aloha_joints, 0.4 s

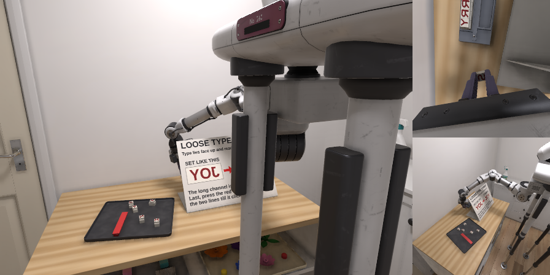R joints 14 107 -122 81 -76 70 130, 813 160 878, 8 -19 -98, -93 -36 -1, 18. Torso joints 681. Base. Camera -359 401 1358, 93 -29 -25, -30 -95 -3
[0.236, 1.866, -2.132, 1.413, -1.330, 1.217, 2.266, 0.16, 0.681, 0.000, 0.000, 0.000]

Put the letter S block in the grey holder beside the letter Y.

[0.435, 1.866, -2.096, 1.427, -1.328, 1.269, 2.388, 0.00, 0.682, 0.000, 0.000, 0.000]
